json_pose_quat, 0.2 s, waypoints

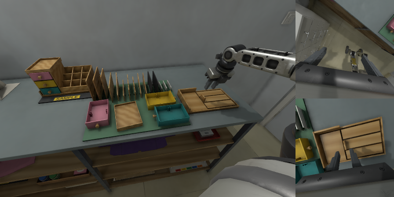R 412 -599 964, 24 -9 -97, -34 -94 0, 31. L 401 340 1158, 0 0 -100, 0 -100 0, 110. Base. Head -30 41. Camera 113 -42 1347, 65 -37 -66, -49 -87 0
{"right": {"position": [0.412, -0.599, 0.964], "rotation": [0.022, 0.976, -0.173, 0.128], "gripper": 0.031}, "left": {"position": [0.401, 0.340, 1.158], "rotation": [0.000, 1.000, 0.001, 0.000], "gripper": 0.110}, "base": [0.000, 0.000, 0.000], "head": [-0.517, 0.718]}

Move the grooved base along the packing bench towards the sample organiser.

{"right": {"position": [0.416, -0.599, 0.931]}}
